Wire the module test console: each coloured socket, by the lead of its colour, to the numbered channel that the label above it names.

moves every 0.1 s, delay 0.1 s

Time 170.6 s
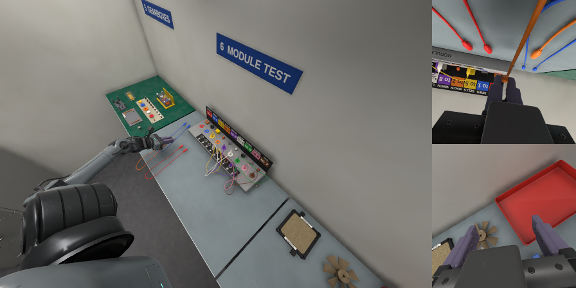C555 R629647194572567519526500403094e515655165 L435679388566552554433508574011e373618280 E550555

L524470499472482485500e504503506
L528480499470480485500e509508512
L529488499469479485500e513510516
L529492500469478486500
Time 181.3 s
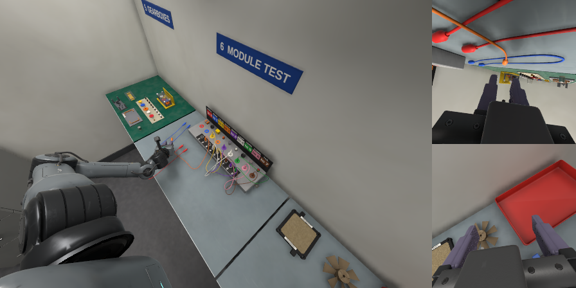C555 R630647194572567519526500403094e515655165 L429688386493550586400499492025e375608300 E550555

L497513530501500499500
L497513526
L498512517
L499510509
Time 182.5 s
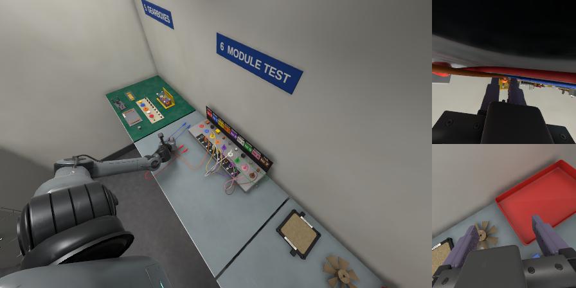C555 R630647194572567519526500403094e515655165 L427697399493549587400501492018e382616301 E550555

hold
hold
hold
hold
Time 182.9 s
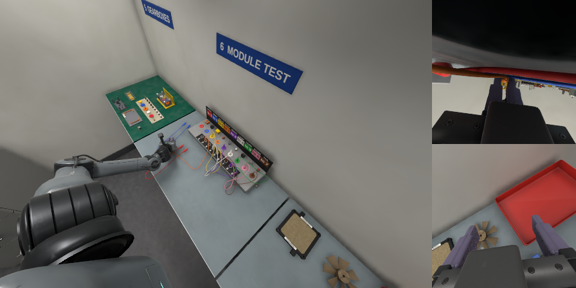C555 R630647194572567519526500403094e515655165 L428697399493549587400501492011e382616301 E550555

hold
hold
hold
hold
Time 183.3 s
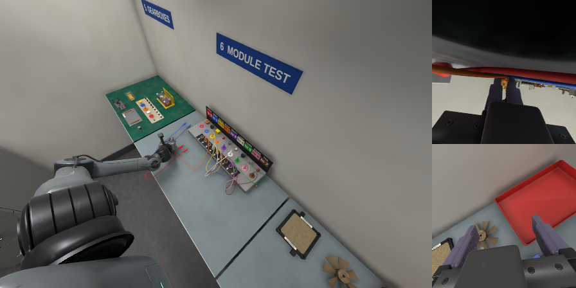C555 R630647194572567519526500403094e515656165 L428697399493549587400501492011e382616301 E550555

hold
hold
L499493500
L499482500
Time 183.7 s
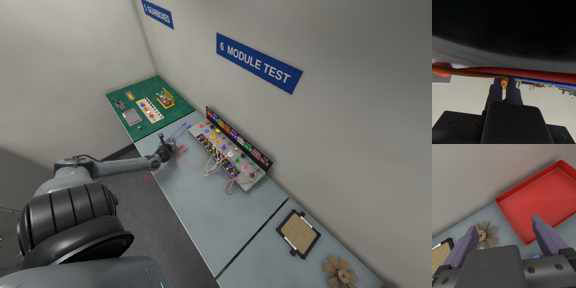C555 R630647194572567519526500403094e515655165 L427695399493549587400500492011e381615302 E550555

L500466501
L503454501499499499500e483472500
L515451498496496490500e484485488
L528456495494494480500
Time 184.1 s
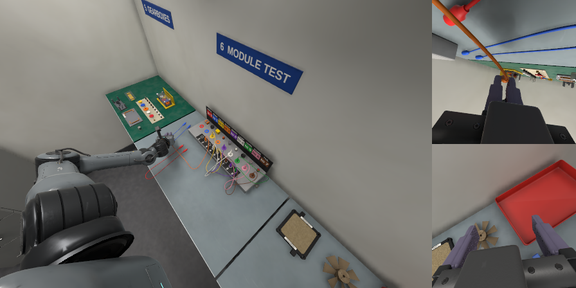C555 R629647194572567519526500403094e515656165 L430678399494552585401506489011e375606300 E550555

L540469493492491474500
L548483493490488470500
L551491493488487469500
L549494493486486469500
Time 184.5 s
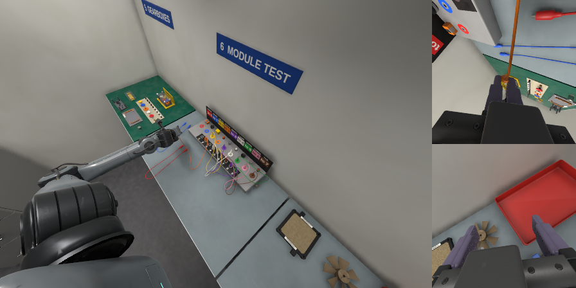C555 R630647194572567519526500403094e515656165 L449669395505564576416544469011e382624291 E550555

L546495493484484469500
L545496493483483470500e582555496
L545496494481482472500e596544502
L545495494480481473500e605528509
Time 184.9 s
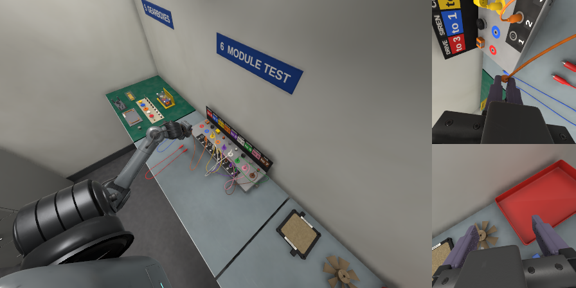C555 R630647194572567519526500403094e515655165 L469666392520576561453562437011e416647289 E550555

L545495495479480475500e610511513
L544495495478479477500e615494512
L547495494477478478500e608481505
L550497493476479480500e582476501
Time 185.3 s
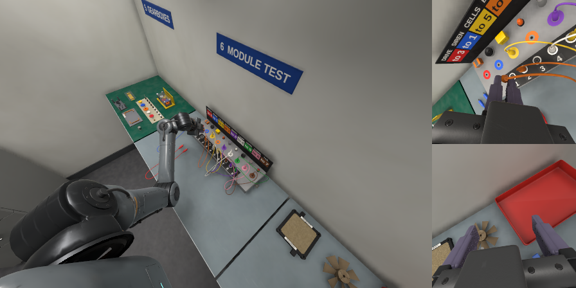C555 R630647194572567519526500403094e515656164 L489664390533584543499546411011e464646292 E550555

L550500492475479483500
L546505494476479485500
L536522496479482488500
L523538498483486491500
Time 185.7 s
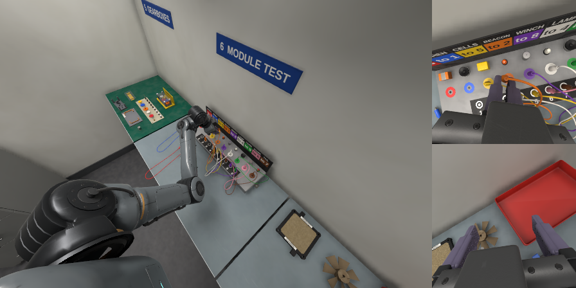C555 R630647194572567519526500403094e515656165 L509668387543587524534509406011e478639293 E550555

L508537498491492495500
L499528500
L495521500
L492516500
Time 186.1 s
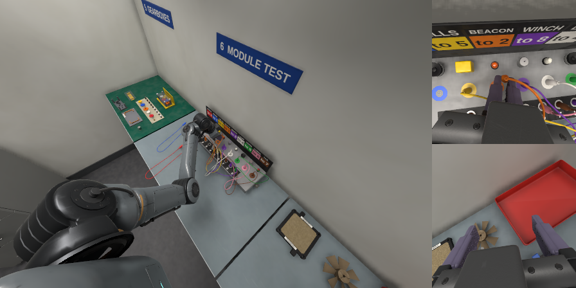C555 R630647194572567519526500403094e515656165 L510682386545587520540500409011e471643293 E550555

L489510500500500500500
L488505499
L490501499
L494500500
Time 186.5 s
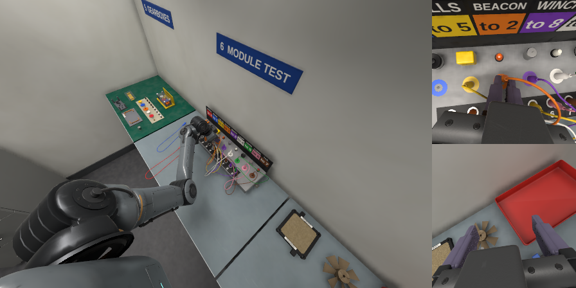C555 R630647194572567519526500403094e515656165 L506684386546587520541500409011e470643292 E550555

L497499500
hold
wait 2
L500501500
L500504501
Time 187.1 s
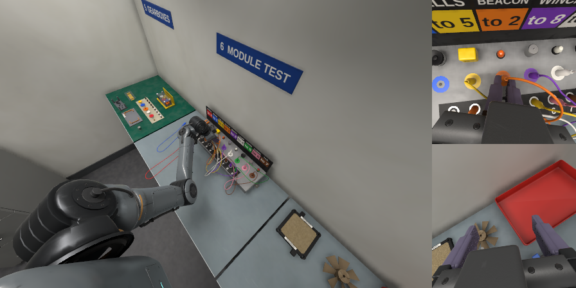C555 R630647194572567519526500403094e515656165 L505683386546587520540500409011e470643292 E550555

L500506501
L500506500
L500505499
L499505499
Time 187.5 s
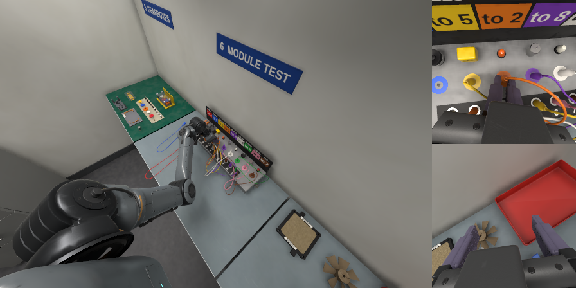C555 R630647194572567519526500403094e515655165 L505686386546587520540500409011e469644292 E550555

L499506499
L499507498
L498509498
L498510497
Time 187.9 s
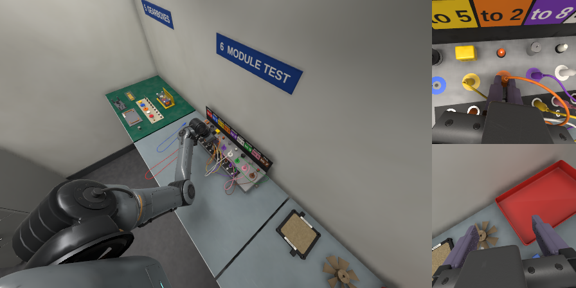C555 R630647194572567519526500403094e515656165 L505687386547586520540500408011e468645291 E550555

L497511497
L497512496
L496513496
L499501498500500500500
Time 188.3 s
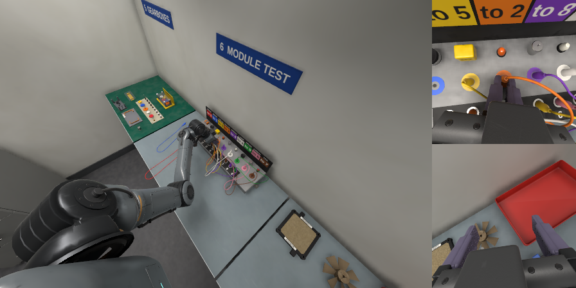C555 R630647194572567519526500403094e515656165 L505688386547586521540500408011e467645291 E550555

L499501498499499502500
L499501498499500502500
hold
hold
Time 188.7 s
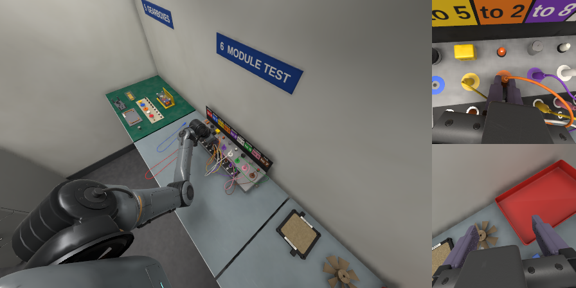C555 R630646194572567519526500403094e515656165 L505688386547586521540500409011e467645291 E550555

hold
L499501499499500501500
L499500500
L500499500499500501500
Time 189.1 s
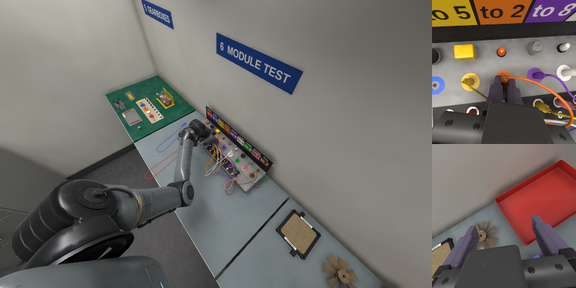C555 R630646194572567519526500403094e515656165 L505688386546586520540500409011e467645291 E550555

L501499501
hold
hold
hold
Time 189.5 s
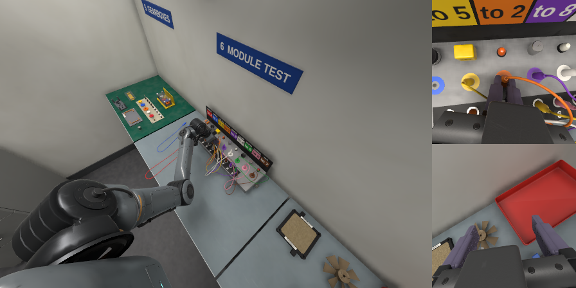C555 R630647194572567519526500403094e515655165 L505688386545587520540499409011e467644292 E550555

hold
L500499501500500500514
hold
hold
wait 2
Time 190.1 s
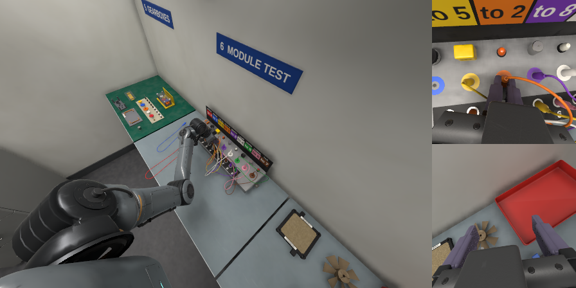C555 R630647194572567519526500403094e515656165 L505687387545587519540499409025e467644292 E550555

hold
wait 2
L499498499
L497494498
L494488497
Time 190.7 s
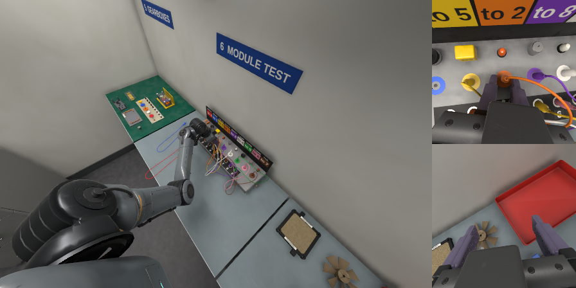C555 R630647194572567519526500403094e515656165 L505687386545587520541499409025e468644292 E550555

L491482496501500500500
L483472494504503502500
L474466492509506505500
L467472493516511510500
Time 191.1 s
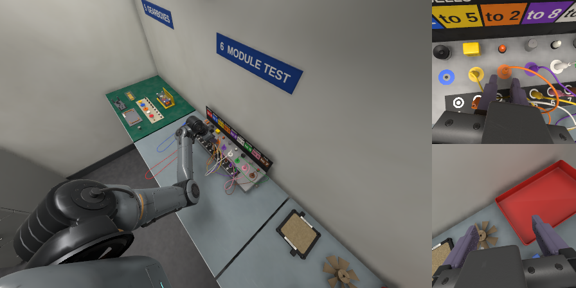C555 R630647194572567519526500403094e515655165 L499677384544587523538505408025e478641289 E550555

L463483495522516514500
L462493497524519517500
L464498500524520518500e441528479
L469501500523521519500e419526477
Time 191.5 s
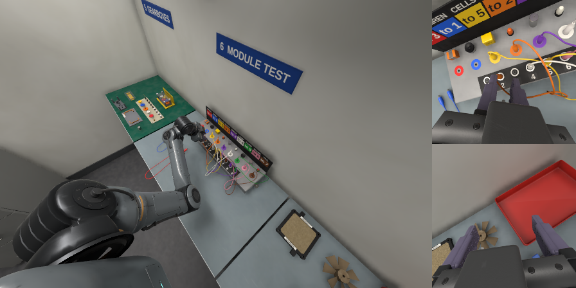C555 R630647194572567519526500403094e515656165 L481670383532584544505545411025e463649282 E550555

L472502500522522519500
L474502499521523519500
L476502499520523519500
L477503498520523520500
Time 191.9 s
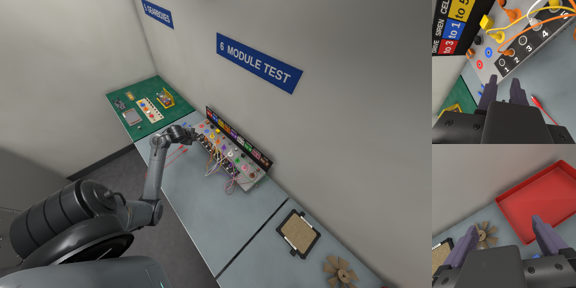C555 R629647194572567519526500403094e515655165 L470671382526576560461565435025e422652275 E550555

L477504497519524520500e429478484
L477504495518524520500e442476484
L477504494518524520500e450474484
L478506492518525520500e456473483
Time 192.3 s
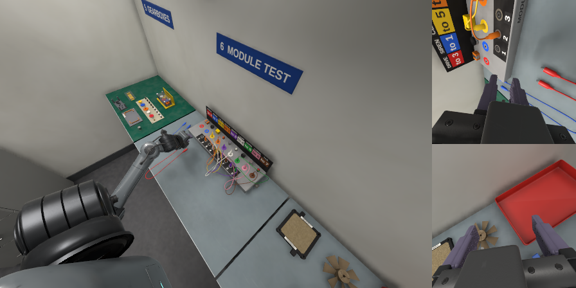C555 R630647194572567519526500403094e515655165 L460673380528566570424560474025e395642268 E550555

L479507490518526520500e463473483
L479508488517526520500
L480509486517526520500
L481511484517526519500
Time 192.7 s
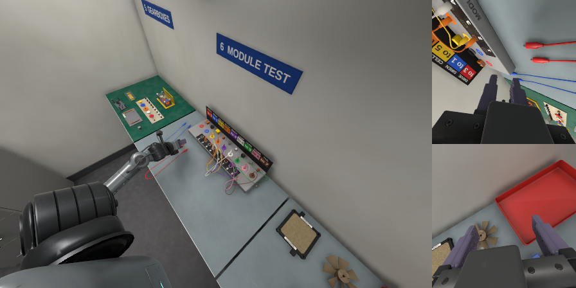C555 R630647194572567519526500403094e515655165 L452676376537558573409539516025e379630262 E550555

L482515482517526517500
L484518482515524515500
L488519483513521513500
L493517486508514508500
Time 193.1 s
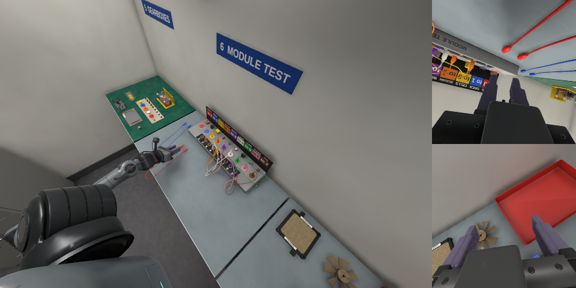C555 R630647194572567519526500403094e515655165 L444683368550551570417508555025e371620259 E550555

L497514491504506503500
L500508496501502501500
hold
hold
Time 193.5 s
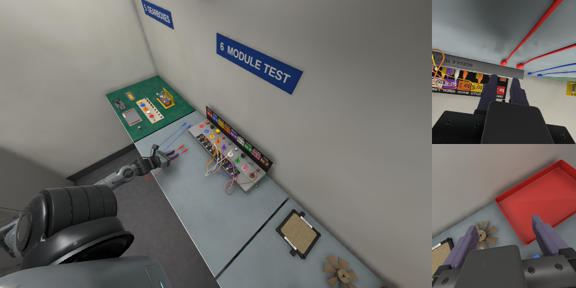C555 R630647194572567519526500403094e515655165 L443688365555550567422500563025e371620259 E550555

hold
L503503504500501500500
L508506509500502500500
L514509517500506500500
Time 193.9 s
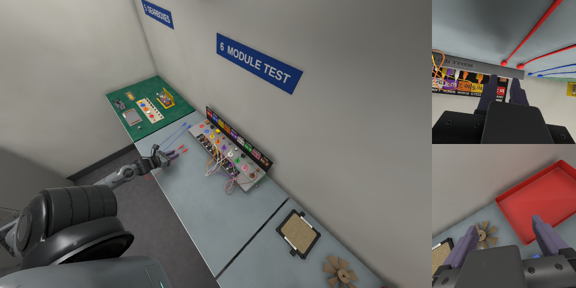C555 R630647194572567519526500403094e515655165 L444689366555550567423500564025e372621262 E550555

L518512522500508500500e509510532
L517512522500507500500e511511529
L514512516500504500500
L509511510500502500500
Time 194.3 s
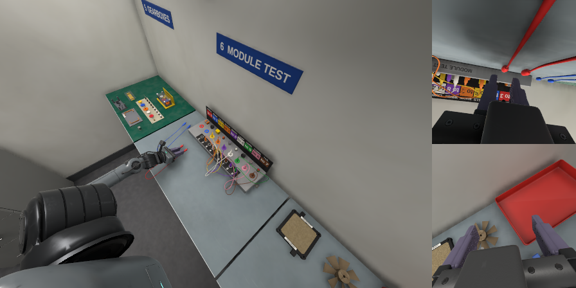C555 R630646194572567519526500403094e515656164 L452694375562550561430500571025e376625273 E550555

L506509505
L503506503
L502504502
hold
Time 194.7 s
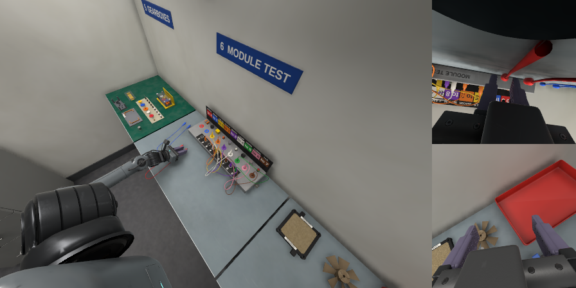C555 R630646194572567519526500403094e515656165 L454697377562550560430500572025e379626276 E550555

L500501500
hold
hold
L500500500500500500475
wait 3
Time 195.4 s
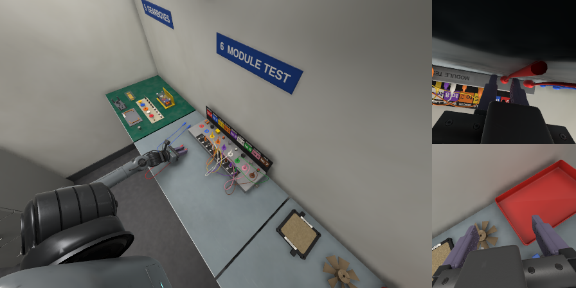C555 R630646194572567519526500403094e515656165 L454697377562550560430500572019e379627276 E550555

hold
hold
hold
hold
L500492500
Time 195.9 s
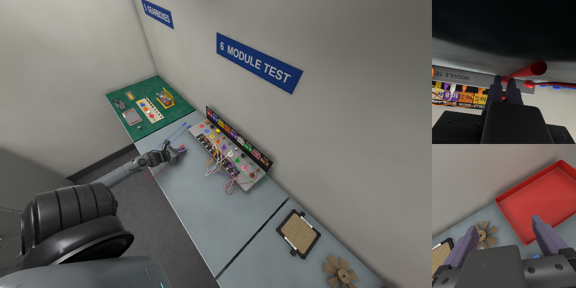C555 R630646194572567519526500403094e515656165 L454697377562550560430500572011e379627276 E550555

L500483500
L500469500
L501457500498499499500
L504458500488493493500
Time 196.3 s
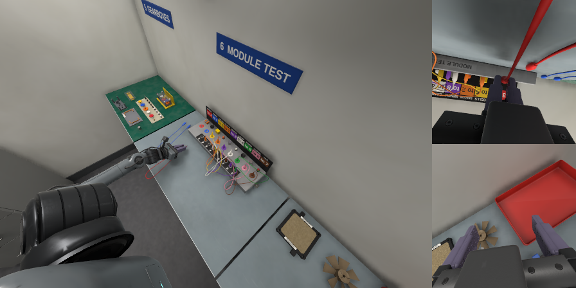C555 R630646194572567519526500403094e515656165 L454682377562551560429504570011e374621275 E550555

L509465500478487486500e498496501
L513474500473483483500e504504505
L515481500471481483500
L516485500471479484500
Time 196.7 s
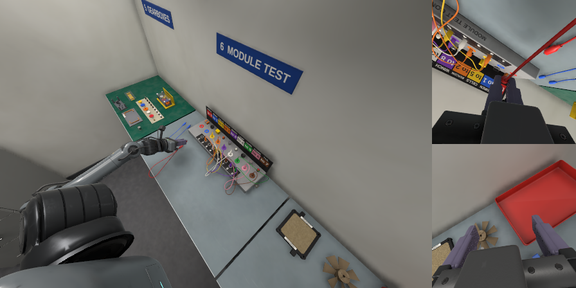C555 R630646194572567519526500403094e515656165 L460671377560560553420546539011e374621278 E550555

L517487501471478485500
L517490501471477485500
L517493501471477485500
L517494501471476486500
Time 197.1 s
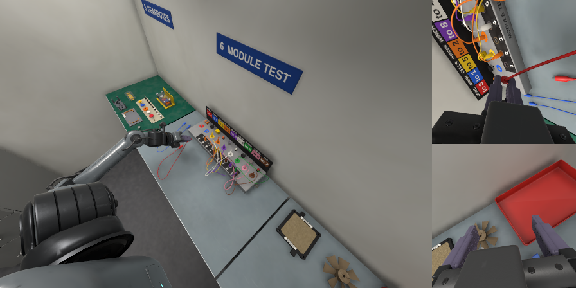C555 R630646194572567519526500403094e515656165 L467667377557568546429569486011e380624286 E550555

L517494501471475487500
L517494502472474488500
L517495502472473489500
L518495502473472490500
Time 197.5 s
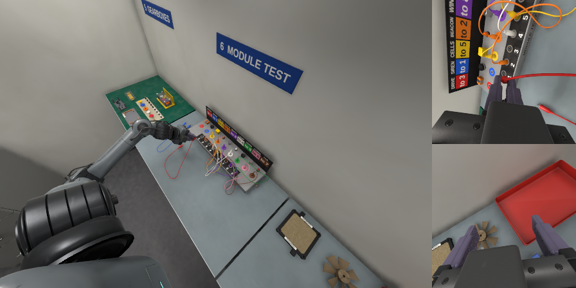C555 R630646194572567519526500403094e515656164 L474665378554575538453564440011e388626297 E550555

L518495502473471491500
L518498502474471491500e516489530
L518501503474471492500e509479532
L517505503475470493500e508476532
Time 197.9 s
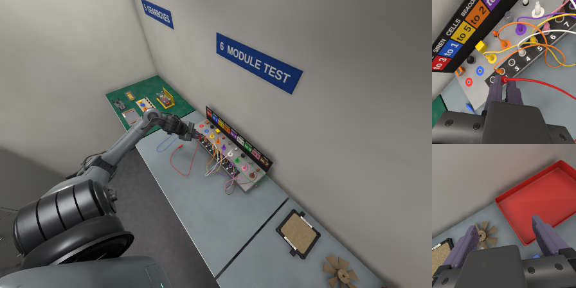C555 R630647194572567519526500403094e515655165 L483665379548583527500532405011e395622310 E550555

L516510503475469494500e510479528
L512519502477471495500e513489519
L507525502481475496500
L504526500489485498500
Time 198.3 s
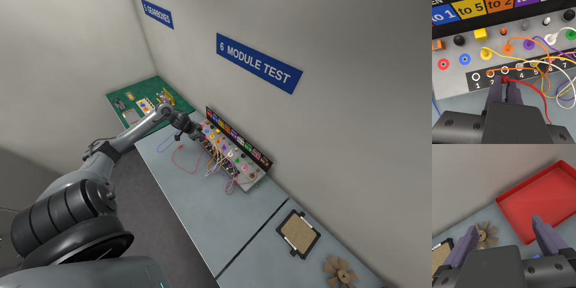C555 R630647194572567519526500403094e515655165 L487674380544588519539501408011e401618318 E550555

L503523500
L503519501
L505515503
L508511504
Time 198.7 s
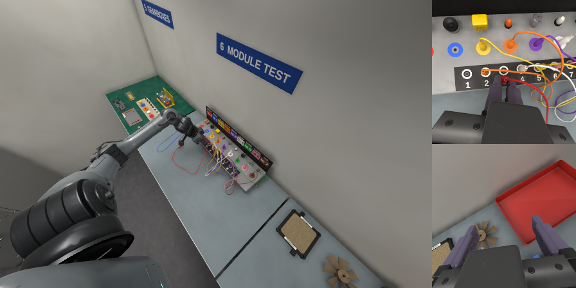C555 R630647194572567519526500403094e515655165 L489681381544588519540500408011e404621317 E550555

L509507504
L507504503
L505502502
hold
